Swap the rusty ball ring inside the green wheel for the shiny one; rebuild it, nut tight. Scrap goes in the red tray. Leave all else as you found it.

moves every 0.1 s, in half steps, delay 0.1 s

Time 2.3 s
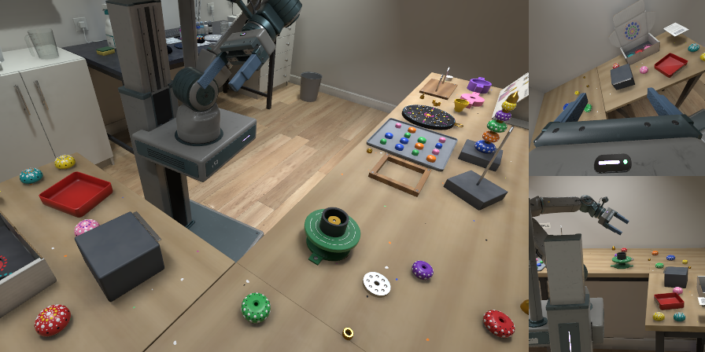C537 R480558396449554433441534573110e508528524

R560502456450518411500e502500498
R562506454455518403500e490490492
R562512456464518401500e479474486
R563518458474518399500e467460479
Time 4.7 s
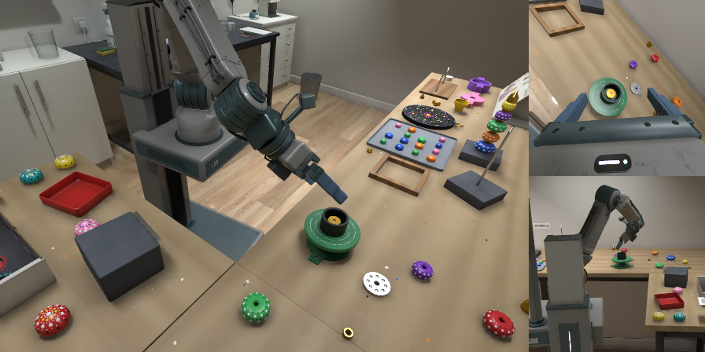C537 R537596366573568498524472407110e451513436

R513524495546520504500
R505510497521510504500
hold
hold
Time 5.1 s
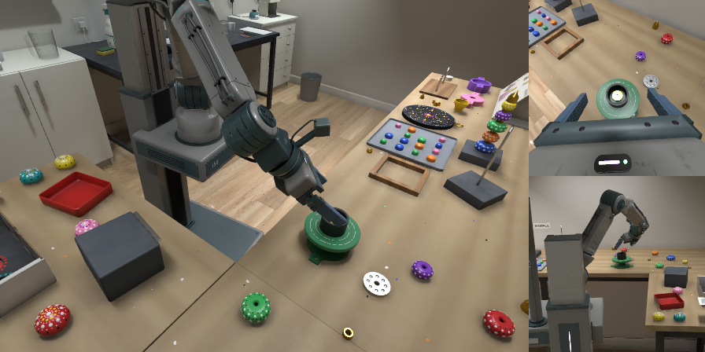C537 R539601365571569510513501401110e457519427

R502502502498500498474
R522508506
R537518508
R539536508500498500500
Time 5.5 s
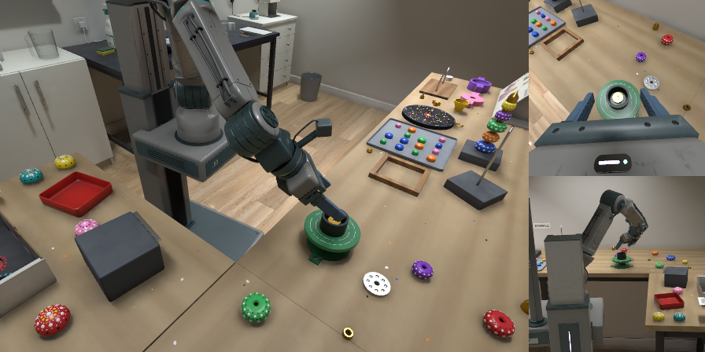C537 R542602366572569509513500401084e457519427

R524554505
R508560500e498526470
R502556500
R500542500
